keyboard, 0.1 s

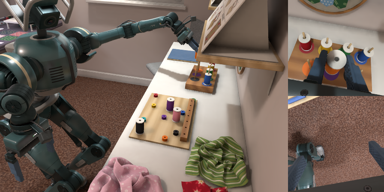R -296 511 492, 0 100 0, -37 0 -93, 110. L 292 402 1180, 72 64 -27, -35 0 -94, 31. Base. Camera 571, 1 50 86, 100 -3 0

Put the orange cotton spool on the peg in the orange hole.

L> d1 w1 x6
